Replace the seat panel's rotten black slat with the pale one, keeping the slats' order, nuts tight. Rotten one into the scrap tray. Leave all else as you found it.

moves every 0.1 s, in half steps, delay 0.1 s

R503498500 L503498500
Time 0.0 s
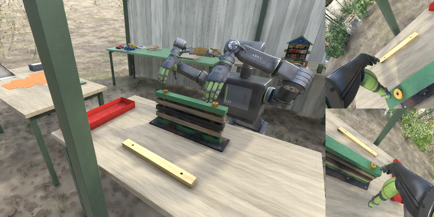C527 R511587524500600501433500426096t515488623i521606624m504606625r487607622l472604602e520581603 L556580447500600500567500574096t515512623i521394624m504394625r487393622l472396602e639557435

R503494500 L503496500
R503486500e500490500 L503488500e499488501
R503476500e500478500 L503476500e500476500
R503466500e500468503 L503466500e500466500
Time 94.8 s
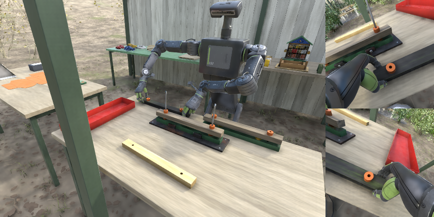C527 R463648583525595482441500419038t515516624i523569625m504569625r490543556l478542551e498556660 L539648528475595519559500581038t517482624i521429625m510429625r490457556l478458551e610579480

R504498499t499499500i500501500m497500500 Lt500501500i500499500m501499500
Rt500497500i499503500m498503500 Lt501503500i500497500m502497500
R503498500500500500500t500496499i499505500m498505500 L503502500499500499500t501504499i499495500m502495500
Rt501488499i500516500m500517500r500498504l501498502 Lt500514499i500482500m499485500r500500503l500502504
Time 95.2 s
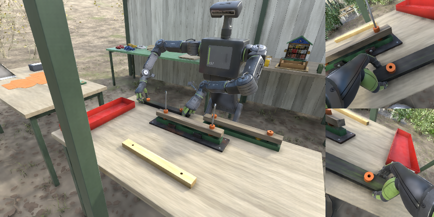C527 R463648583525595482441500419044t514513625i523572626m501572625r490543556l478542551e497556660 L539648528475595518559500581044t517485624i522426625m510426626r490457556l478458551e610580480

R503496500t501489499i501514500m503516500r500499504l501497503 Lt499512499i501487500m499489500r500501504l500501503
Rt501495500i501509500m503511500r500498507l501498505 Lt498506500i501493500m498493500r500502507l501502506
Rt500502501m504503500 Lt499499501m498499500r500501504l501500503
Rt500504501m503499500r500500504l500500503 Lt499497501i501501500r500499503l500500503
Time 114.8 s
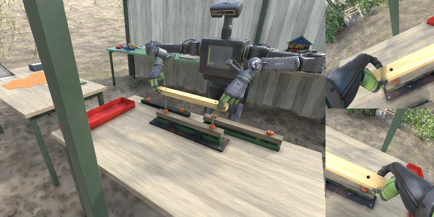C527 R496596508525595482442500419038t516519624i525572626m509572625r490543556l478542551e479553611 L572595453475595518559500581038t517482625i524429625m511429625r490457556l478458551e676548470

R506502500 L498502504
R506514500 L498514504
R504530499 L498530504
R504546499 L498546504
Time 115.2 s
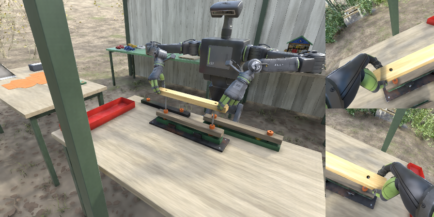C527 R496598508525595482442500419038t516519624i525572626m509572625r490543556l478542551e479554611 L572597453475595518559500581038t516482625i523429625m509429625r490457556l478458551e676548470

R504554499 L498554504
R504558502 L498558504
R504560502 L498560504
R504558499 L498558504e487516495
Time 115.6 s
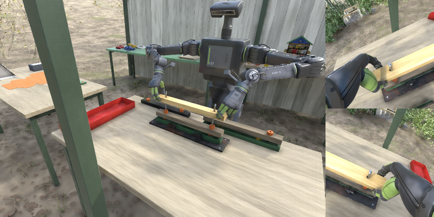C527 R496610508525595482442500419038t517519624i525572626m509572625r490543556l478542551e479559611 L572610453475595518559500580038t516482625i523429625m509429625r490457556l478458551e676553470

R504554499e502518490 L500554506
R506542500 L498540504
R504528499 L498530504
R504522499 L500522506
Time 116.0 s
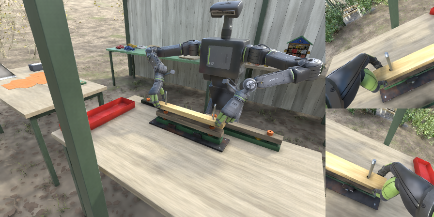C527 R496621508525595482442500419038t516519624i525572626m509572625r490543556l478542551e480563610 L572620453475595518559500581038t516482625i523429625m509429625r490457556l478458551e674556469

R504512499t507538487i498482495m497481493 L498512504t507461487i498518495m497519493
Rt501507499i500497499m499496499 L498504504500498500500t501493499i500503499m499504499
R504500502t500498500i500502500m500501500 Lt500502500i500498500m500499500
Rt501497500i500504500m501504500 Lt501503500i500496500m501496500
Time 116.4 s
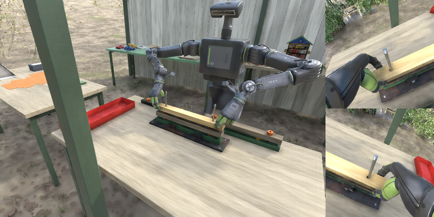C527 R496623508525595482442500419040t515517624i525572626m509572625r490543556l478542551e480564610 L572622453475595518559500581040t515484625i523428625m509428625r490457556l478458551e674557469

R503502500t501492499i500508500m500508500r500499501l500499501 Lt501508499i500492500m501493500r500501501l500501501
Rt500485499i499517500m499518500r500500503 Lt500515499i500482500m499482500r500503503
Rt499490500i499511500m498512500r500499504l500499504 Lt499510499i500487500m499487500r500502506l500501504
Rt499497500i499505500m498505500r500498507l501497505 Lt499503500i500495500m497494500r500501504l501503505
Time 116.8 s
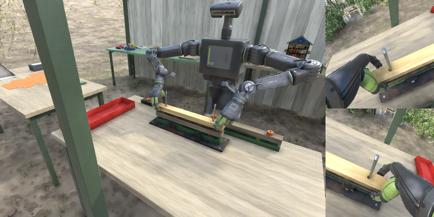C527 R497624508525595482442500419064t516506624i524585626m509586625r490542558l478541552e480565610 L572623453475595518559500581064t516495624i523415626m509416626r490459558l478459552e673557469

Rl501499506 Lt499497501r500500503l501502506
Rt500503500i500498500m499498500r500499504l501500503 Lt500496501r500500502
Rr500500502l500501503 Lr500500502l500499503
Rr500500502 Lr500500502l500500502
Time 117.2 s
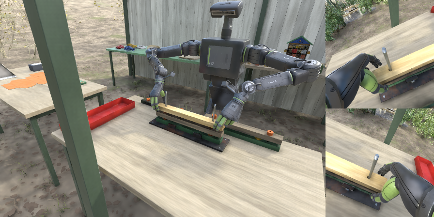C527 R497624508525595482441500419065t515507624i524586626m507586625r490540564l478540558e480565610 L572623453475595518559500581064t515493625i523414625m507414626r490460563l478461558e673558469

Rt500501500 Lr500500502
Lr500500502
Rl501499501 Lr500500502
R499498501 L501500499
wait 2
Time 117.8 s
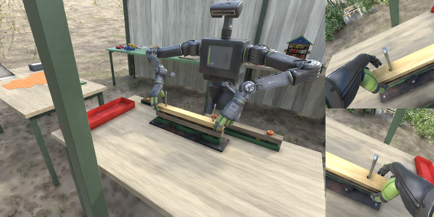C527 R496624508525595482441500419064t515507624i524586626m506586625r490540566l479539560e480565610 L572623453475595518559500581064t515493625i523414625m506414626r490460566l478461559e673558469

hold
R500484503 L501482501
R501468504 L503466503
R507454510 L505454509
R515454519 L512454519
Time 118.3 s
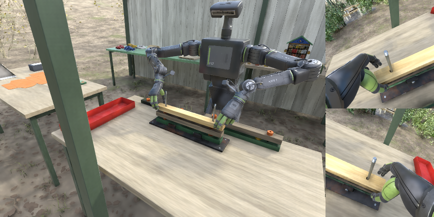C527 R496620508525595482441500419064t515507624i524586626m506586625r490540566l479539560e480563610 L572620453475595518559500581064t515493625i523414625m506414626r490460566l478461559e674556469

R528466539 L528466539
R542484560 L543484561
R548496578 L549496580
R546502585501500501500t500507500i500495500m500494500 L543502588t500495500i500506500m500506500
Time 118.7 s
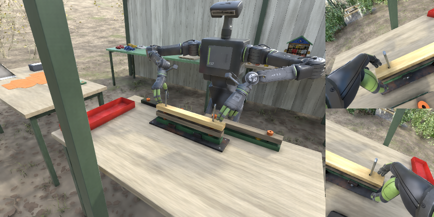C527 R502614516525595482441500419064t515507624i524586626m506586625r490540566l479539560e480561617 L578613461475595518559500581064t515493625i523414625m506414626r490460566l478461559e681554472

R525506583t500512500i500489500m500488500 L517508588499500499500t500489500i500512500m500512500
R500514576503500503500t500502500i500500499m500499500 L487514586e464510482
R472520570t501516498i499493499m500493498r500500499l500500498 L456518582499502496500t500497500i500505500m500506500
R454522565503500503500t500503500i500496500m500496500r501500500l500500499 L436520578497502494500t500497500i500502500
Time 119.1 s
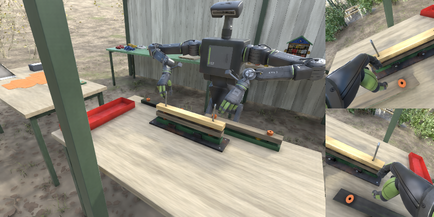C527 R508615534523596482441499419048t515515624i524578626m506578625r490540566l479539560e483559633 L582615480475595517558501581045t515484625i523424626m506424626r490460566l478461559e682557473

R447522563504500504500i500495500m500495500r500500501 L429524577497500494500t500497499i500503499m500503499
R448522562t500509499i500495500m500495500r500500499 L428524575496500496500t501484497i500509499m500508498r500500498l501499498e362532475
R450522563503500503500t502530492i499485497m499486496r500500497l500501498 L428522578496500496500t500499500i501500500m500500499r500500501l501500500e353528489
R451522562504500504500t500507499i500495499m500496499r500500499l501500500 L431522578i500497501m500497501r500500501e361534506
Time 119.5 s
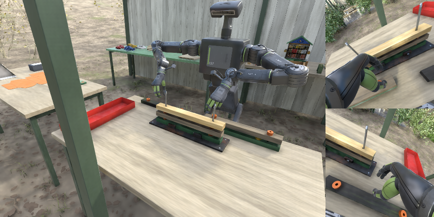C527 R497621548521596484441500419038t516521624i524574625m506574625r490540566l479539559e490555648 L567620497479597515559500581035t515478624i523429625m506428625r490460565l478461559e655564466

R451520562504500504500t499488502i500504501m500504501r500500501l500500501 L429524577497500497500e366536521
R451520562504500504500 L429522574496500496500i500498500e371532532
R450522560504500504500l500500501 L429522577497500494500e378534545
R451522559 L431522575497500497500e389530554
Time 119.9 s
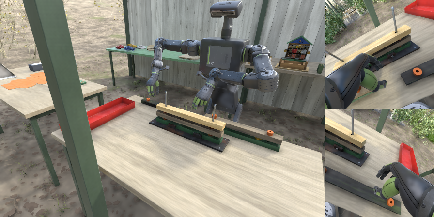C527 R485626562518597487441500419034t515523624i523572625m506572625r490540565l478539559e496551658 L551626514482598513559500581040t515480625i524426626m506425626r490460566l479461559e625571470

R453520558503500503500t500499500e522492523 L434522573497500497500e400528560
R457518554504500504500 L439520567497500497500e414524561
R469512540 L454514551e439516549
R482506525 L473508530e463506531
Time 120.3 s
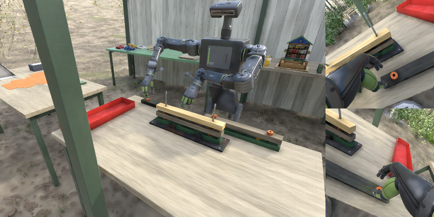C527 R474631574516598489441500419039t515519624i523574626m506574625r490540566l479539559e501549663 L536631530485598511558500581040t515481625i524426625m506425626r490460566l479461559e603577482

R494500511501500501500 L491502514500500500500
L500498503
hold
hold
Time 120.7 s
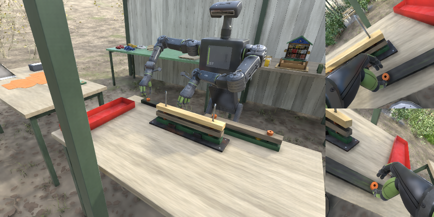C527 R471632578515598490441501419039t515519624i523574626m506574625r490540566l479539559e502548664 L532632534486598511558500581040t515481625i524426625m506425626r490460566l479461559e598578486

hold
hold
R504498499
hold
R504498499
